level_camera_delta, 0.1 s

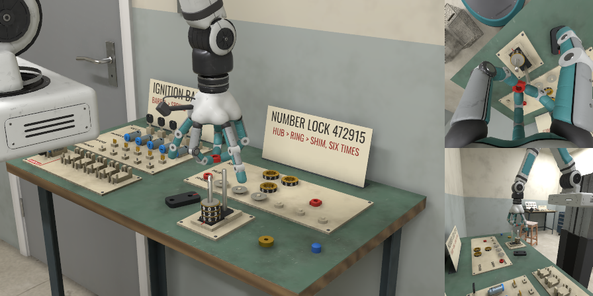R -20 459 1142, 1 100 1, 68 -1 73, 18, tips 0 -17 132, 93 -30 143, 11 14 132, -10 14 133, -97 -31 142. Base. Camera 593, -1 35 94, 100 1 0

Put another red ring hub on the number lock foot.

R490500494500498501485t500503498i500500500m498497498r502497498l500500500 B500500500
